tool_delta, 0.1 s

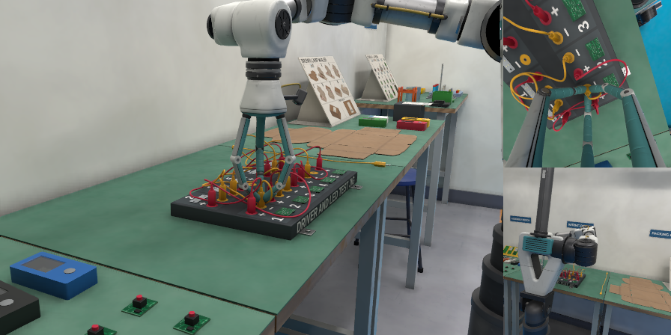R 19 254 801, -1 100 -1, 6 -1 -100, 5, tips 0 -7 197, 7 6 198, -8 6 199. Base. Camera 1102, 0 25 97, 100 -1 0

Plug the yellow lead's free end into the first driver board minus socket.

R501497512501501500556t500535483i456473471m545473471 B500500500
